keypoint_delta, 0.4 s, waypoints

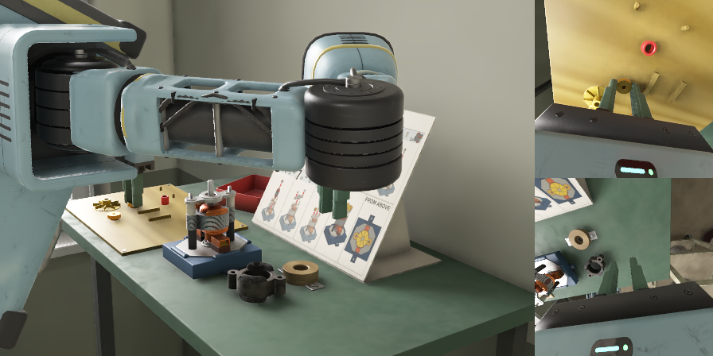R 96 338 1019, 0 100 0, 53 0 -85, 22. L -283 481 1502, 0 100 0, 62 0 -78, 25. Base. Camera 500, 0 28 96, 100 0 0

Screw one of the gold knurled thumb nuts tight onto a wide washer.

R500500501500500498500500498 L511440486495500509509500492 B500500500
